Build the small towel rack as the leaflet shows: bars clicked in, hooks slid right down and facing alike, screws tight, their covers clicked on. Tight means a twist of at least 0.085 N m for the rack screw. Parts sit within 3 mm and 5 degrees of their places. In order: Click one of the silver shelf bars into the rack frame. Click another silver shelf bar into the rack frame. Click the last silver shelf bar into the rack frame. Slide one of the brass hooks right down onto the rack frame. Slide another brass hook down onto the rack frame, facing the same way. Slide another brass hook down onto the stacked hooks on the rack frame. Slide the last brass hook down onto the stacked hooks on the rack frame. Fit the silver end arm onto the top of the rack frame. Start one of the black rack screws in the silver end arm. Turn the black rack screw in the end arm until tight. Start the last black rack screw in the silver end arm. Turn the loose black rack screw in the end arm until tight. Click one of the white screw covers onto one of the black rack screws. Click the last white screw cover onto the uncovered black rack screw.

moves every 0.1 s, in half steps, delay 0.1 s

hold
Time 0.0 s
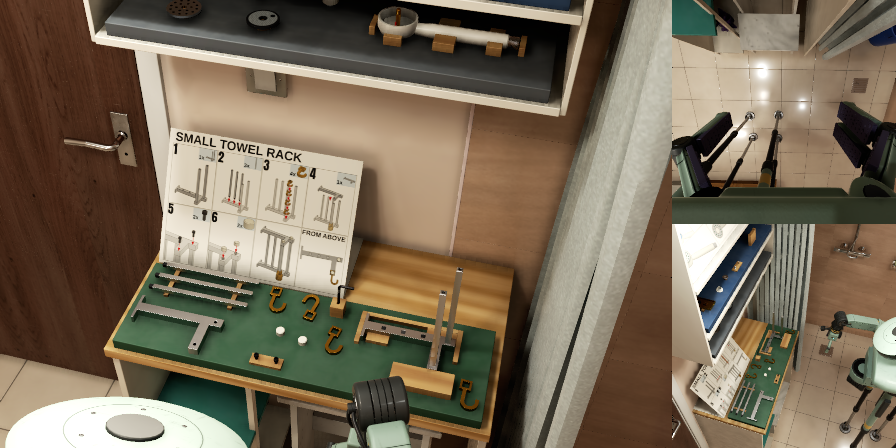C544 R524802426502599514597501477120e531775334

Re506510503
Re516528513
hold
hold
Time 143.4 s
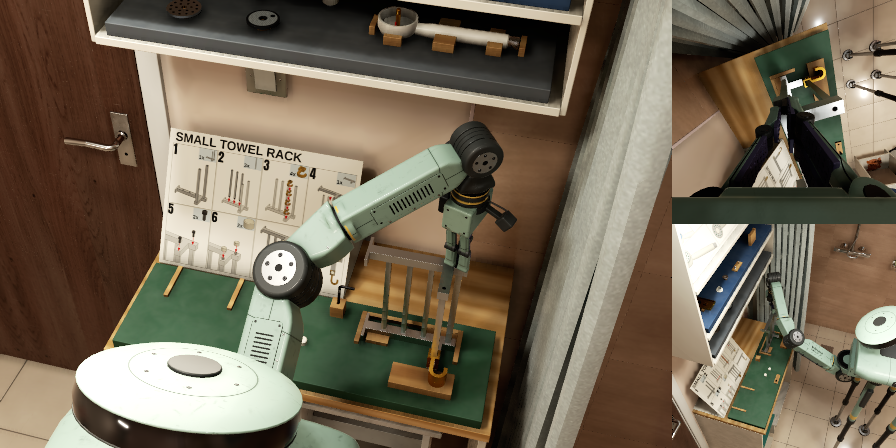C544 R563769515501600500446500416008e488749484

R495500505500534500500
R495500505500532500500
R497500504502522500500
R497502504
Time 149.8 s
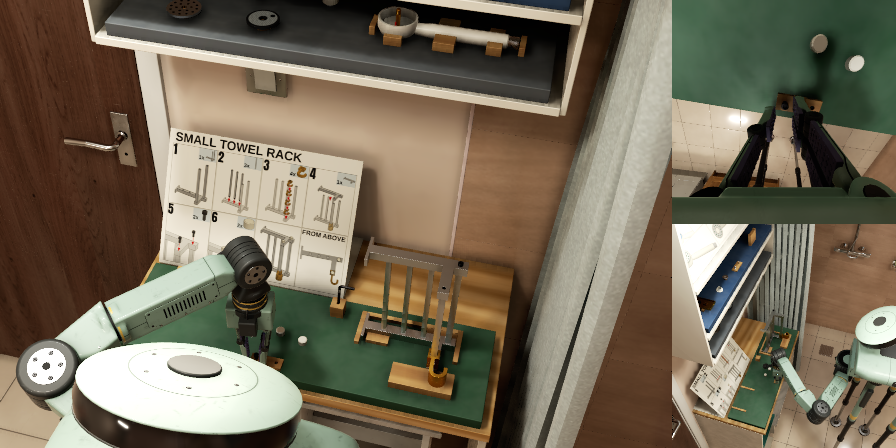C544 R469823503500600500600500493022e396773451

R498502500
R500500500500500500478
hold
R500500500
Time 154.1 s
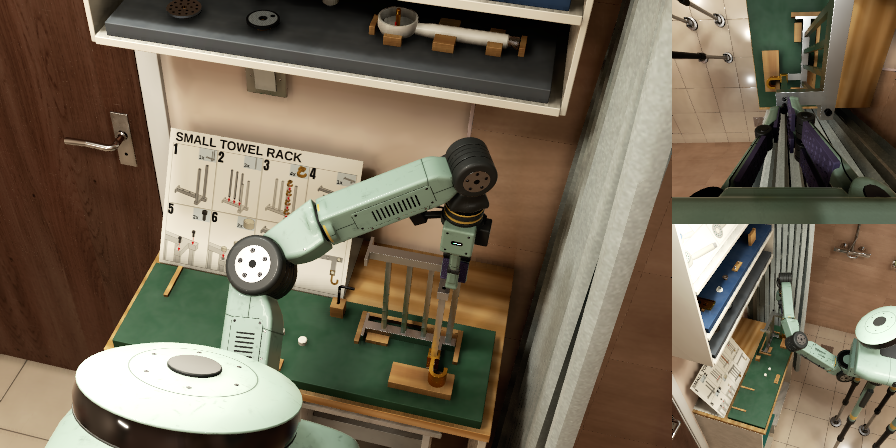C544 R558765499500600500527500596008e478742481

R491502503
R494504501
R498506502
R500506502
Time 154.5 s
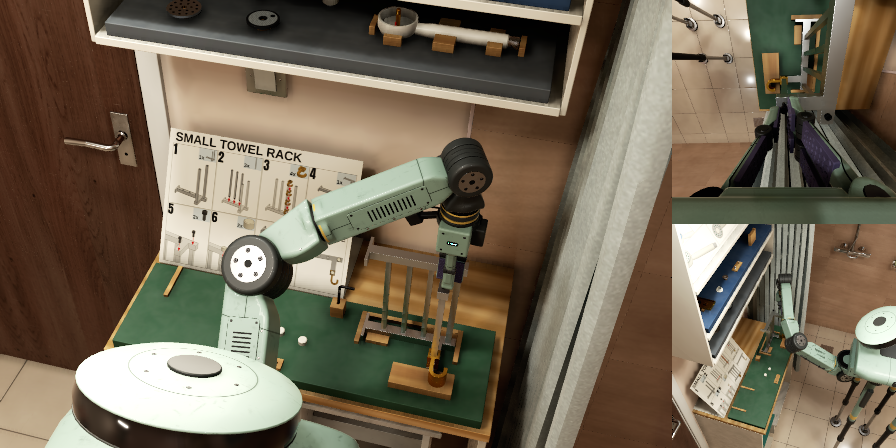C544 R556766500500600500527500596008e476742481

R500508500
R500510500
R500510502
R500508502
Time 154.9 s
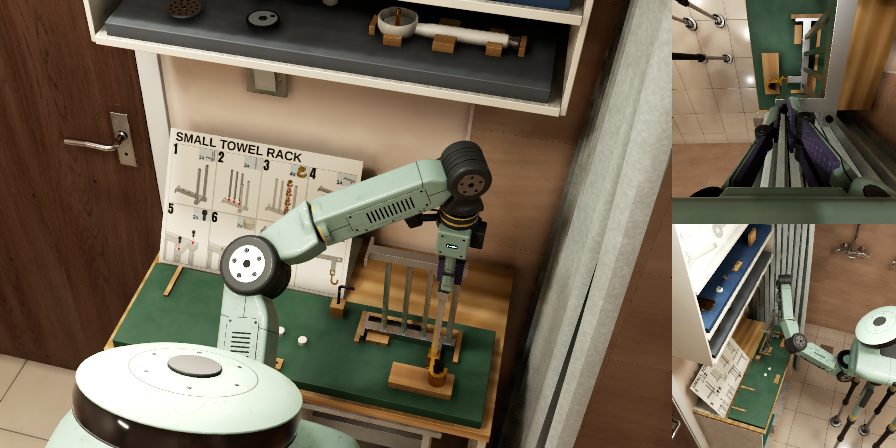C544 R556767500500600500527500596008e476742481

R500508500
R498506500
hold
hold
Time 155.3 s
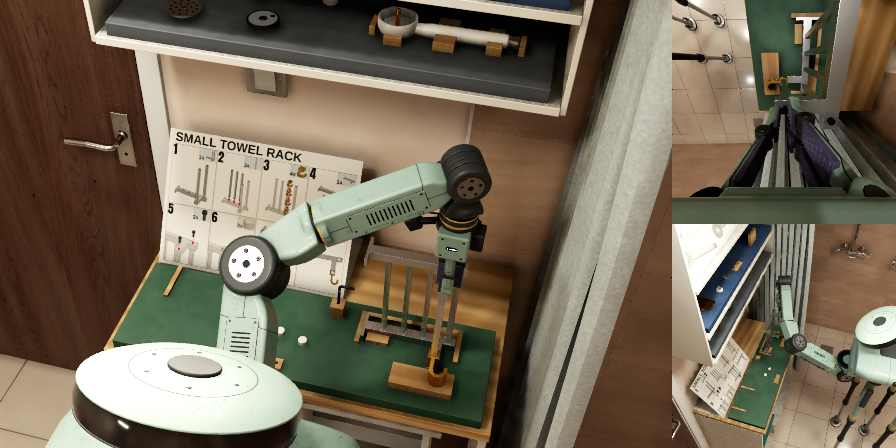C544 R557769500500600500527500596008e475743482

R498502500500550500500
R496502497500600500500
R494502497500624500500
R494502499500622500500
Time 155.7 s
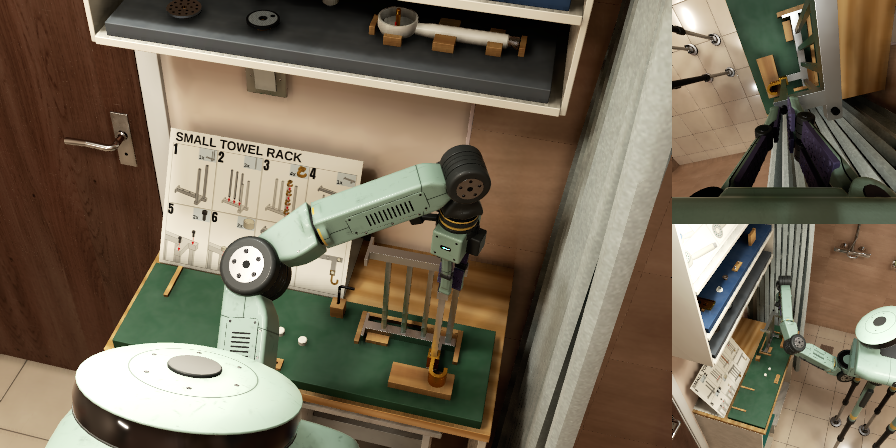C544 R556769499500600500558500581008e476745483

R492502499500624500500e500520512
R492502501500628500500e495510505
R491502503500626500500e494502501
R493502505500626500500e494502501
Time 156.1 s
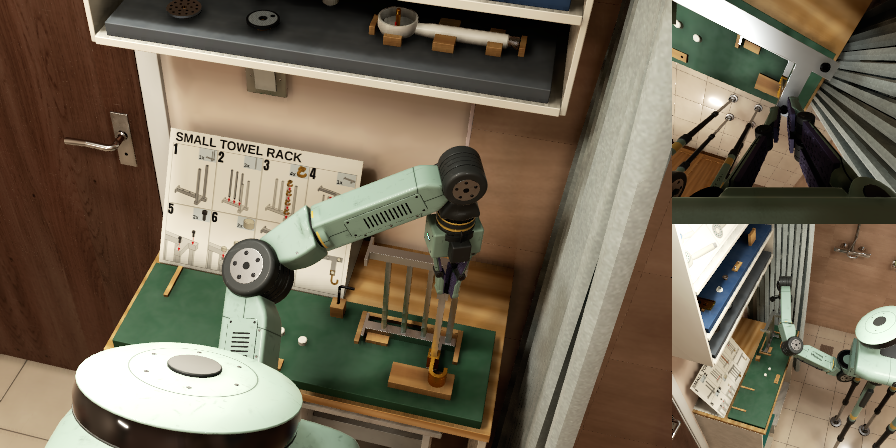C544 R555769499500600500598500518008e476749486

R493502505500624500500e494500501
R495502505500624500500e494500501
R495502507500624500500e496500499
R497502508500626500500e498502500
